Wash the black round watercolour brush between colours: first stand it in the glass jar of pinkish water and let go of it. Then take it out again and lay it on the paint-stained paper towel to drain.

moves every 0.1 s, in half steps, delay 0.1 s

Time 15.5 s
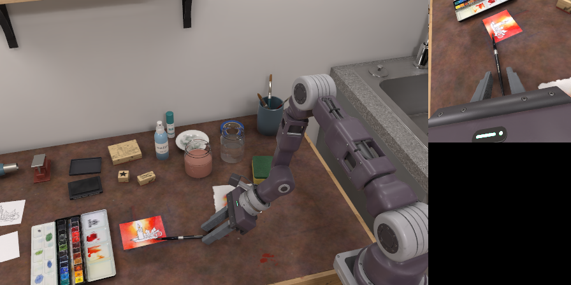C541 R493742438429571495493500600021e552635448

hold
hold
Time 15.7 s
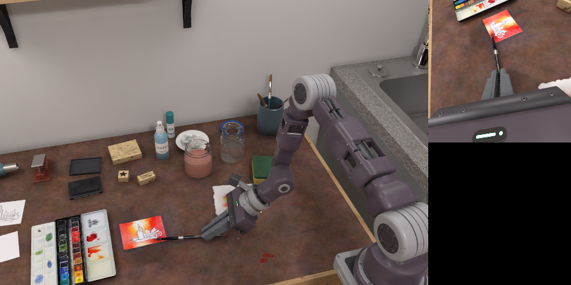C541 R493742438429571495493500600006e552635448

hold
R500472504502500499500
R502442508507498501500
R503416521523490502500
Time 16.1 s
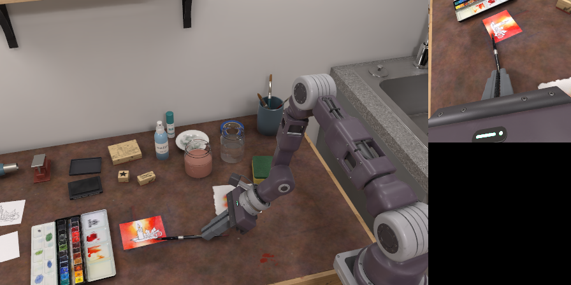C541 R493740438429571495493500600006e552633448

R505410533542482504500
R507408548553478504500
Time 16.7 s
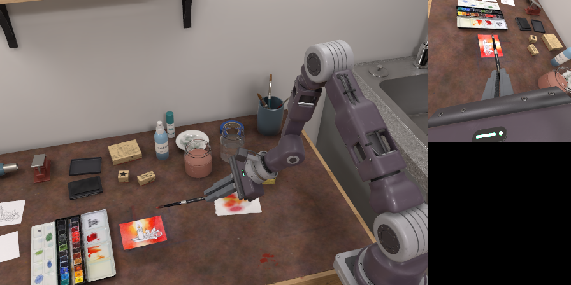C541 R496715450428568513476458588006e554609437

R517434587557480489500
R518440589558482486500
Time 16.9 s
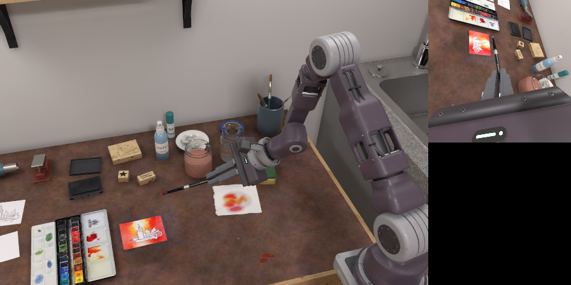C541 R497707458429567521469443576006e555603433

R519444591556484482500
R520450593554484479500
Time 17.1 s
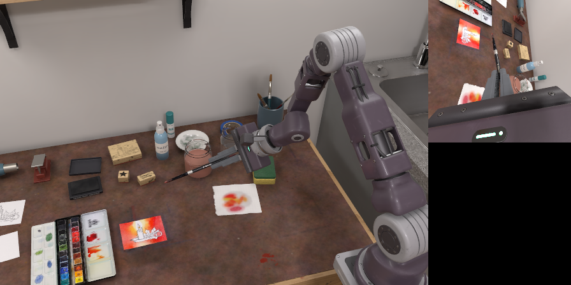C541 R499701467430565529461431561006e555600430

R521458592553484477500
R521464590553484472500
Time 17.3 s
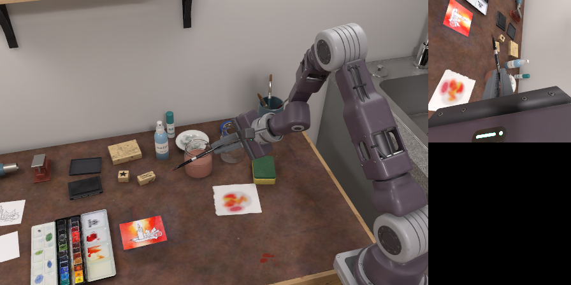C541 R501696476433564537453424545006e555597428

R518470584551486471500
R517478578547488469500
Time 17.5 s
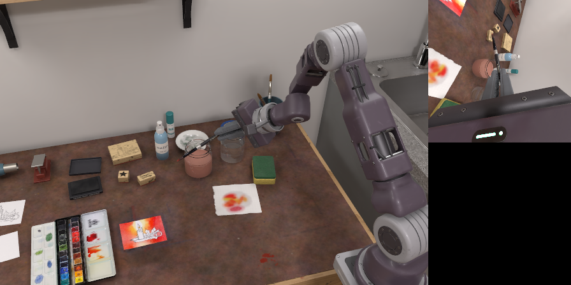C541 R503692485436562545444422528006e554597427

R518486571544488468500
R514492558539490470500
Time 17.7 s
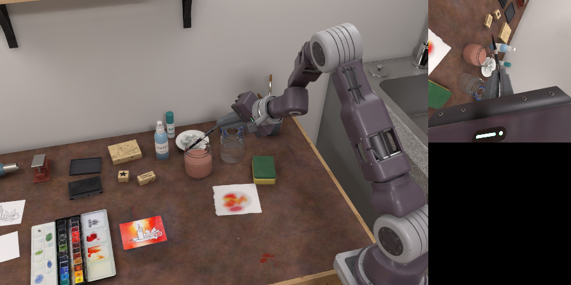C541 R505690493440561552435425512006e552598426

R513498547532492474500
R509502533525494477500
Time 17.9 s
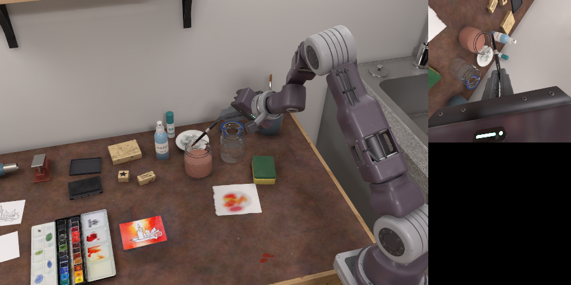C541 R507689499444559558427432499006e549599426

R507504523518496482500
R502502514511498490500
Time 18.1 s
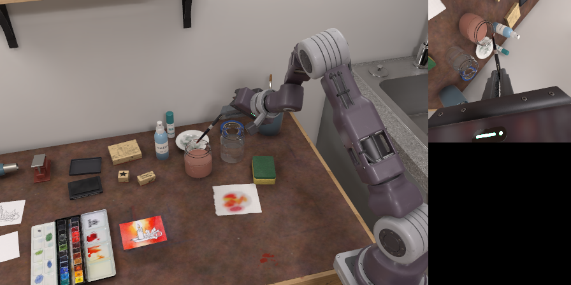C541 R508689503447558562422438491006e547600426

hold
R500500500
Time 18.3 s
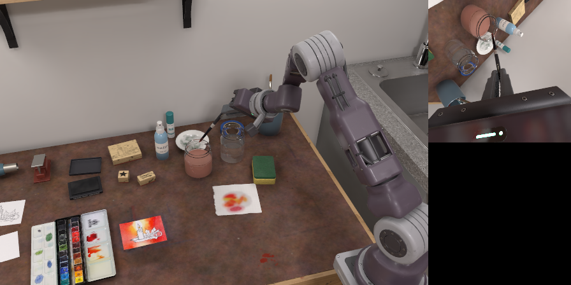C541 R508689505449558564419442488006e545601426

hold
hold
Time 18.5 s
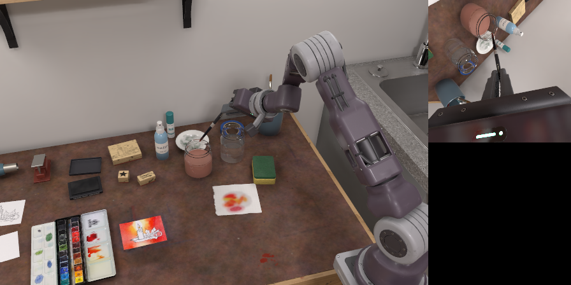C541 R508689505449558564419442488006e545601426

R495522498
R488546497
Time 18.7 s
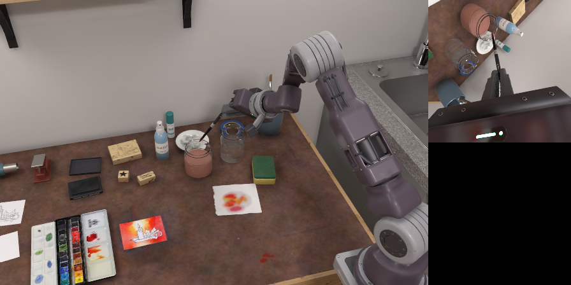C541 R508689505449558564419442488006e545601426

R480564496
R478572495
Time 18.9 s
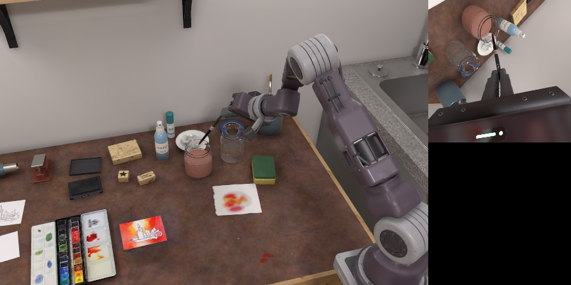C541 R507693505449558564419442488006e543604427

R478570495
R477566493
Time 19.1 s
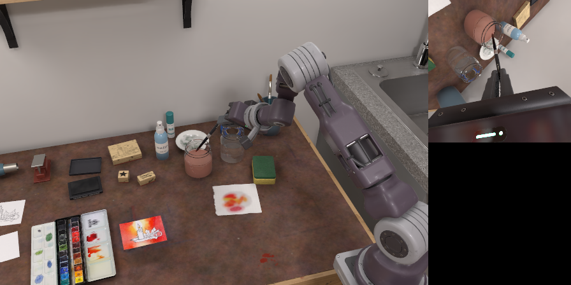C541 R505700504449558564419442488006e539610429

R478554495
R482546495
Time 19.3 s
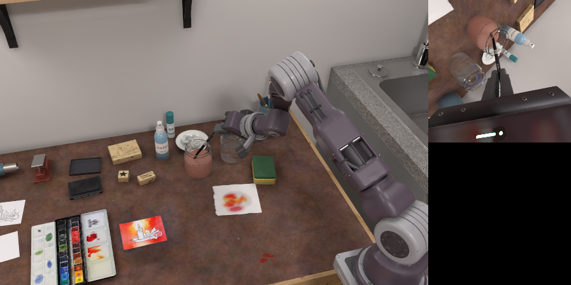C541 R502707504449558564419442488006e535615430

R485534496
R490524498
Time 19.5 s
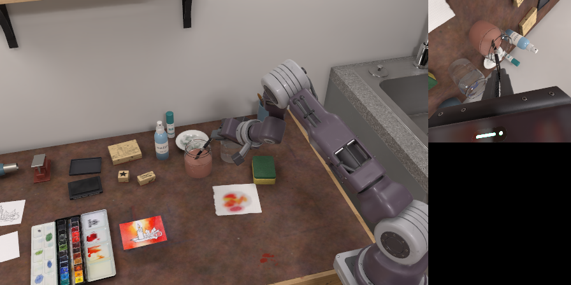C541 R500712503449558564419442488006e533619430

R495514498
hold
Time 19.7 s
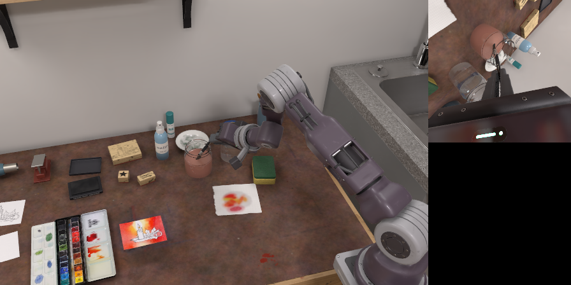C541 R499714503449558564419442488006e531622431

hold
hold
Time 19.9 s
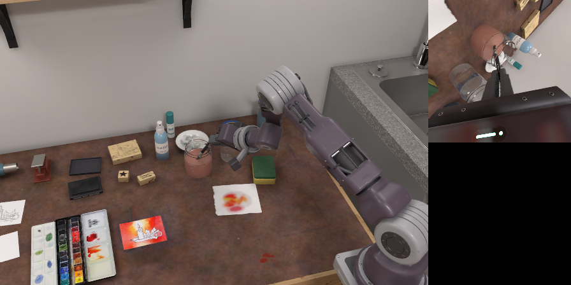C541 R499715503449557564419442488006e531622431

R500500500499500498522
hold
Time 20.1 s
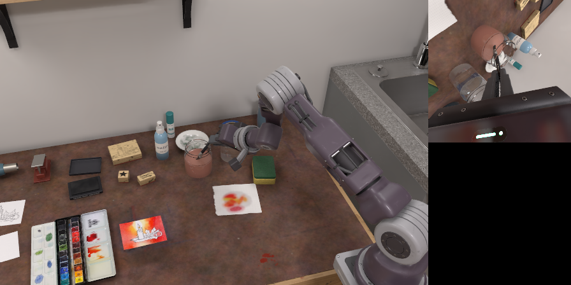C541 R499715503449558564419442488006e531622431

R500498500500500500500
hold
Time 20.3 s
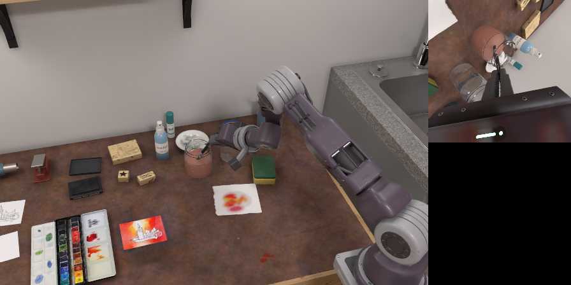C541 R499715503450558564419443488006e531622431

R500500500
hold
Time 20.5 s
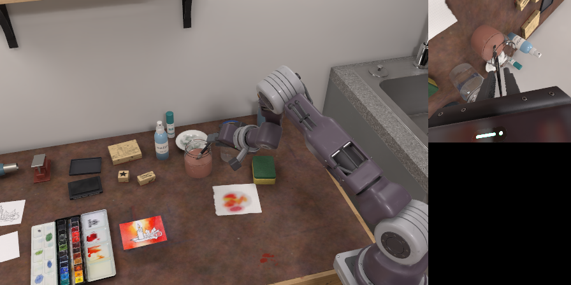C541 R499715503449558564419443488028e531622431

R503496492500500500508
R508490479
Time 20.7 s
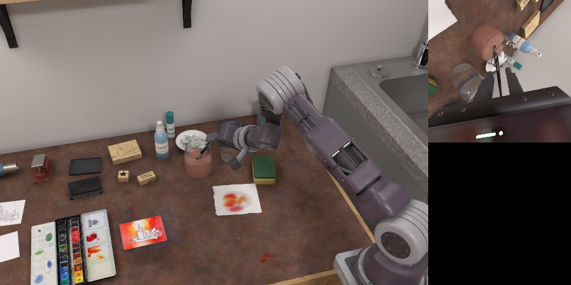C541 R499715503449558564419443488028e531622431

R513484467
R515480462
